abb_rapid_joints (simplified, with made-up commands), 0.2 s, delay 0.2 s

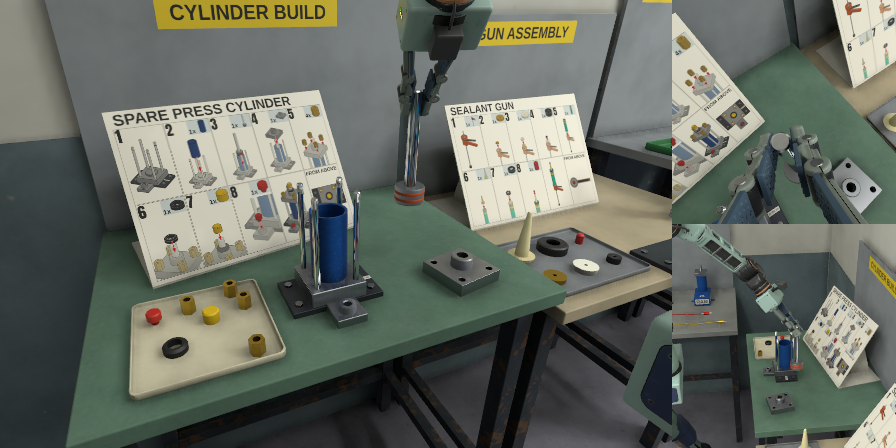R joints 15 7 39 127 -66 36 -82, 520 56 289, 58 -26 -77, -41 -91 0, 17. Torso joints 388. Base. Camera -9 458 400, 80 -40 -44, -45 -89 -1
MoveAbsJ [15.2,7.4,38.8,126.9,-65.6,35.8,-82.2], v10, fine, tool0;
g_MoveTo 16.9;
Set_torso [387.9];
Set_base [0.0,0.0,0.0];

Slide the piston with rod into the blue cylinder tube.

MoveAbsJ [10.3,3.7,44.2,120.5,-53.7,43.3,-91.3], v300, fine, tool0;
g_MoveTo 8.7;
Set_base [-0.1,0.0,0.0];
